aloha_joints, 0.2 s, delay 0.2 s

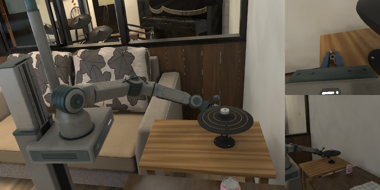R joints -60 102 -73 60 -122 -14 38, 793 293 758, 84 -16 -52, -19 -98 0, 18. Torso joints 535. Base. Camera 570 -911 1519, -18 89 -42, 98 14 -12
[-1.044, 1.774, -1.275, 1.040, -2.132, -0.243, 0.665, 0.16, 0.535, 0.000, 0.000, 0.000]

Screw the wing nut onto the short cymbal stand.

[-1.099, 1.735, -1.326, 1.023, -2.175, -0.328, 0.714, 0.00, 0.536, 0.000, 0.000, 0.000]
